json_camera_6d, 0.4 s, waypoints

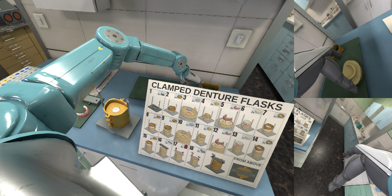R 490 223 -100, 0 72 70, 64 -54 55, 96, tips 15 -12 123, 21 106 124, 4 106 125. L 224 -26 683, -1 72 69, -95 21 -22, 96, tips 15 12 123, 24 -106 124, 6 -106 125. Base. Head 40 44. Camera 524, 0 -72 -70
{"right": {"position": [0.490, 0.223, -0.100], "rotation": [-0.771, -0.443, 0.458, 0.637, -0.536, 0.554], "gripper": 0.096, "thumb": [0.015, -0.012, 0.123], "index": [0.021, 0.106, 0.124], "middle": [0.004, 0.106, 0.125]}, "left": {"position": [0.224, -0.026, 0.683], "rotation": [0.306, 0.662, -0.684, -0.952, 0.208, -0.224], "gripper": 0.096, "thumb": [0.015, 0.012, 0.123], "index": [0.024, -0.106, 0.124], "middle": [0.006, -0.106, 0.125]}, "base": [0.000, 0.000, 0.000], "head": [0.699, 0.769]}

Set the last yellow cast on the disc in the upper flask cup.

{"right": {"position": [0.489, 0.223, -0.100], "rotation": [-0.771, -0.443, 0.458, 0.637, -0.536, 0.554], "gripper": 0.096, "thumb": [0.015, -0.012, 0.123], "index": [0.021, 0.106, 0.124], "middle": [0.004, 0.106, 0.125]}, "left": {"position": [0.226, -0.001, 0.711], "rotation": [0.297, 0.658, -0.692, -0.955, 0.209, -0.212], "gripper": 0.096, "thumb": [0.016, 0.011, 0.124], "index": [0.024, -0.106, 0.125], "middle": [0.007, -0.107, 0.125]}, "base": [0.000, 0.000, 0.000], "head": [0.699, 0.769]}
